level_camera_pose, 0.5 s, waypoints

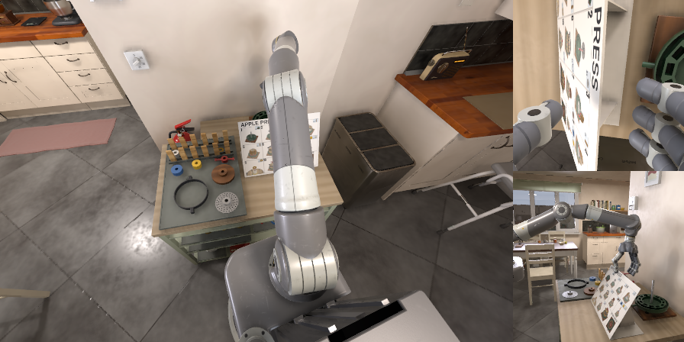R 118 615 790, 3 99 -13, -18 13 98, 72, tips 0 -49 176, 30 46 178, 0 46 178, -30 46 178. Base. Camera 907, 0 81 58, 100 0 0
R530654447503599487482513598072t500500500i500500500m500500500r500500500 B500500500

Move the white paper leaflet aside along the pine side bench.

R530661445504598480482520596058t500509500i500492500m500492500r500492500
